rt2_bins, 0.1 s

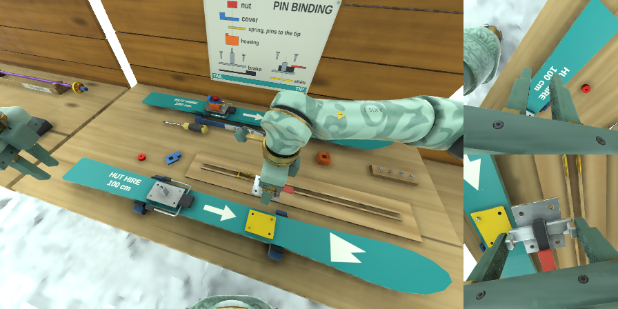R 436 -92 112, 0 0 -100, 95 -30 0, 81. L 432 403 189, 1 1 -100, 99 10 1, 24. Base. Head 0 49. Camera 221 0 504, 62 0 -78, 0 -100 0

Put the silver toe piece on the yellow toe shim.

0 124 123 130 128 128 128 89 128 128 128 128 128 128 199 128 128 128 128 128
